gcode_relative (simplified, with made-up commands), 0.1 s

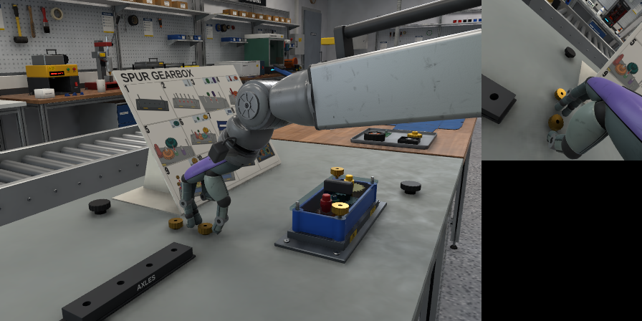R 831 153 871, 1 0 -100, 97 25 1, 34, tips 15 23 122, 24 72 123, 7 72 123, -8 31 78, -18 32 70. Base. Camera 304 483 1137, 77 -59 -25, -62 -79 -2

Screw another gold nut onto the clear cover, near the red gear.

G91 G1 X-0.1 Y0.5 Z-1.5 A0.0 B0.0 C0.0 S24.3
